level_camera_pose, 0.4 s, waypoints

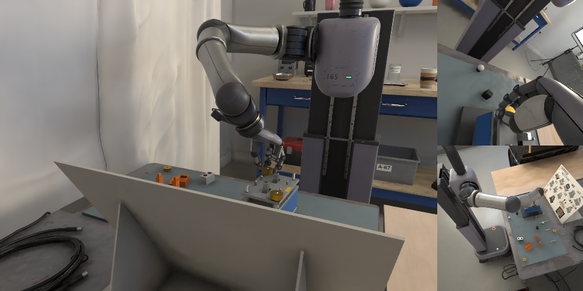R 111 281 696, 0 100 1, 90 -1 43, 5, tips 17 32 102, 19 43 102, -1 57 106, -8 36 47. Base. Camera 1146, 0 31 95, 100 0 0
R528570424500600501590499543005t500500500i500500500m500500500r500500500 B500500500

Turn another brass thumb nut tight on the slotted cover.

R528570422500600500591500541000t500523489i498490496m505480491
